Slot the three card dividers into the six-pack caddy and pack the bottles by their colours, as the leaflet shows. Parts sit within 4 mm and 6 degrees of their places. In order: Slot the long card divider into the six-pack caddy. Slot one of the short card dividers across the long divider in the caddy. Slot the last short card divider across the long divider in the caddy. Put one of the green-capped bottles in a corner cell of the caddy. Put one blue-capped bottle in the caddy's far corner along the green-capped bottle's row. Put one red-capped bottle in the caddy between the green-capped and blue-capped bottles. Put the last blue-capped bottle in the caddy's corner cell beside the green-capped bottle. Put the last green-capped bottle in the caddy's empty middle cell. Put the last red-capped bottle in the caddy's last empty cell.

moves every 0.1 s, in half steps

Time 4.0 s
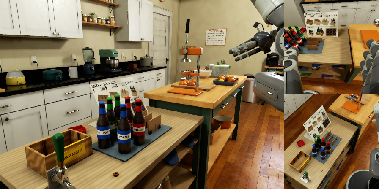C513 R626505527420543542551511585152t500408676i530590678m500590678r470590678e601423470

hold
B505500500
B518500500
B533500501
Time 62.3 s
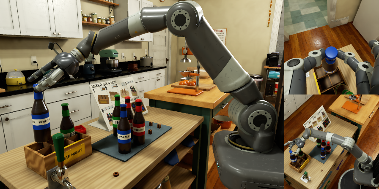C513 R398534439431559459449501586019t500477675i530594676m500519677r470594676e533475421

R464518495
R481514498
R494506501
R500500503
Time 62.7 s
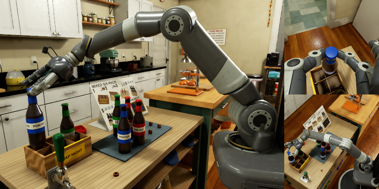C513 R394537438430559459450500586019t500477675i530594676m500519677r470594676e529479421

hold
hold
hold
hold
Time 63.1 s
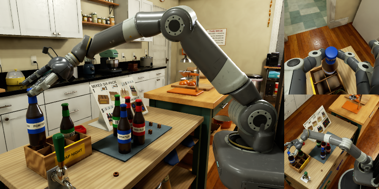C513 R394538438430559459450500586019t500477675i530594676m500519677r470594676e529479421

hold
R502500501
R502504501
R500508500
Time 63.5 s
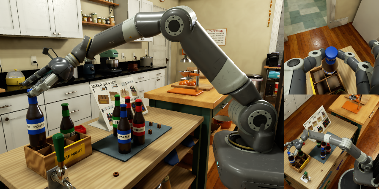C513 R394539438430559459450500587019t500477675i530594676m500519677r470594676e529479421

R500510500
R502512501
R503516500
R501520498
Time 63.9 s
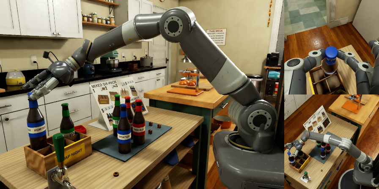C513 R394542439430559459450500587019t500477675i530594676m500519677r470594676e528479422

R501526498
R502534501
R502538501
R502540501
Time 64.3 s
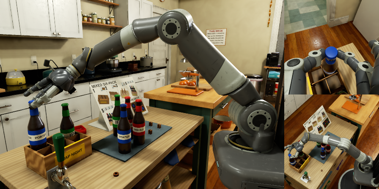C513 R394551438430559459450500586019t500477675i530594676m500519677r470594676e526481422

R502542501
R502536501
R503528500
R503520500
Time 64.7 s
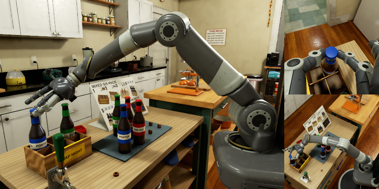C513 R394559438430559459450500586019t500477675i530594676m500519677r470594676e525483424

R500514500t500515494m500475490
R500508500t500505498m500491497
Rt500499500m500501500
R503502500t500498500m500502500
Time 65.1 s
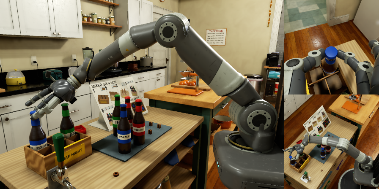C513 R394560438430559459450500587022t500475675i530594676m500520678r470594676e524484424

Rt500497500m500503500
Rt500496500m500504500
Rt500491500i500514493m500509500r500514493
Rt500491500i500517491r500517491
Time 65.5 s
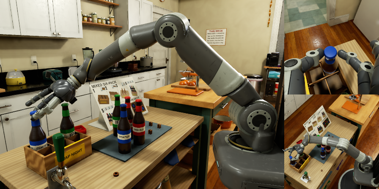C513 R394561438430559459450500587035t500469675i530601673m500527678r470601673e524484424

Rt500494500i500517490r500521488
Rt500499500i500516489r500515490
R505488504i500514490r500512491
R512466507i500511492r500509493
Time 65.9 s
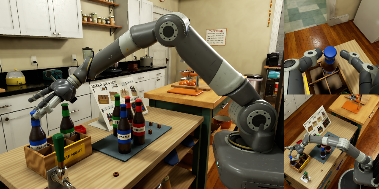C513 R395560439430559459450500587042t500466675i530619662m500531678r470618662e524483424

R532450514t500500501m500502500
R553448523500502500500t500499500i500502498
R571458532500504500500
R586470536500506500500i500502498
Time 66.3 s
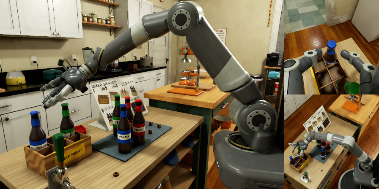C513 R408549444429558461452500588044t500465676i530622659m500532678r470624657e534475424

R594480539501506498500i500503497
R596482539501506498500
R595486537498506499500
R596488539498504499500
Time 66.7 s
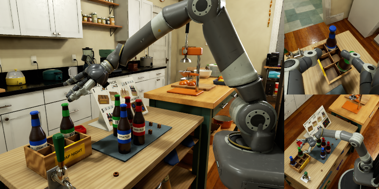C513 R429545453426558465457500590044t500465676i530622659m500532678r470624657e550465423

R596490539500504497500
R596494539500506497500
R596498539501506498500
R598500540501506498500
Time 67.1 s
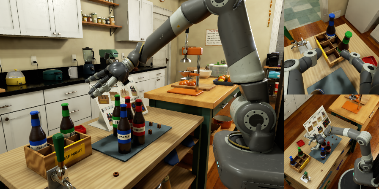C513 R448544460425558469461499592044t500465676i530622659m500532678r470624657e565460423

R596500539498506499500i500504496
R596502539498506499500
R597504542500506497500
R598506540500506497500
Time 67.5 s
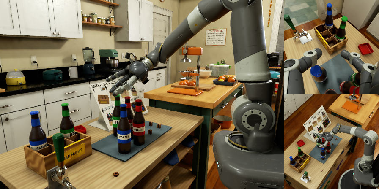C513 R472544470423558473467500594044t500465676i530622659m500533678r470624657e578457421

R596506539500506497500
R596506539501506498500
R594506539500506500500
R592508538498504499500
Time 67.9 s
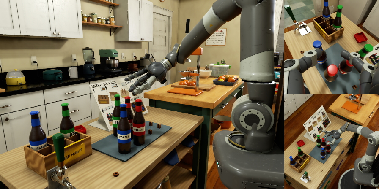C513 R493545478422558478472500596044t500465676i530622659m500533678r470624657e587456419

R572514530500504497500
R541524519
R517524508
hold
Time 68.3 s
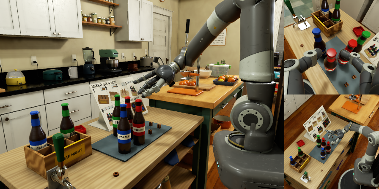C513 R501550482422559479473500596044t500465676i530622659m500533678r470624657e588456420

hold
hold
hold
R493510500
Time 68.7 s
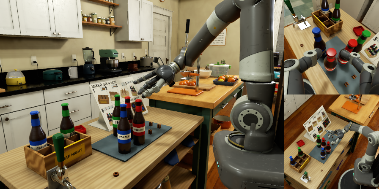C513 R501550482422559479473500596044t500465676i530622659m500533678r470624657e588456420

R490518497
R484526495
R482530497t500504500i500503498m500496500
R485532496m500495500
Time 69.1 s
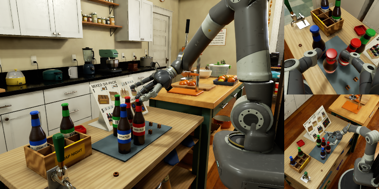C513 R497556481422559478473500596041t500466676i530623658m500531678r470624657e583457422

R491528498500502500500t500504500m500495500
R497520498t500504500m500495500
R498514499t500504500m500495500
R500510500t500504500m500495500
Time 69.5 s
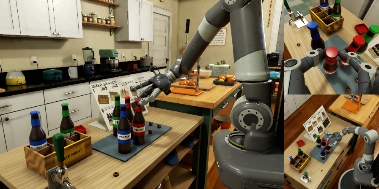C513 R496560481422559479474500597031t500471675i530625657m500525678r470624657e580457424

Rt500504500m500495500
Rt500504500m500495500
R500500500t500504500m500495500
Rt500504501m500500499
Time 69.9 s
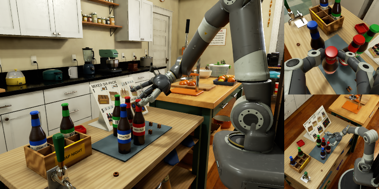C513 R496561481422559479474500597023t500475676i530625657m500521679r470624657e579457425

Rt500499500m500498499
Rt500507498i500497503m500486495r500498501
R500494500t500515494i500493506m500473489r500495504
R500484500t500521491i500493506m500467484r500492506
R500466500i500492506m500469485r500492506
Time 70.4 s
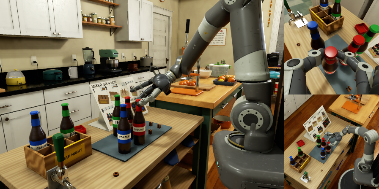C513 R496560481422559479474500597020t500475676i530619661m500518677r470620661e580457424

R500448500t500522491i500492506m500469485r500492506
R503426500i500492506r500492505
R503410500500498500500i500492505r500492505
R502400501i500492505r500492505
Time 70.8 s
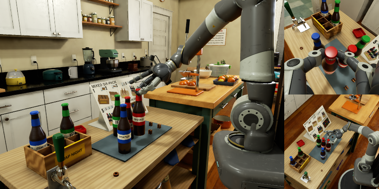C513 R496545481422559479474500596019t500476675i530610668m500519677r470610668e590456418

R500396500499498502500i500492505r500492505
R498392499499498502500i500492505r500492505
R496394499500496500500i500492504r500492504
R487396497r500492504e521502496
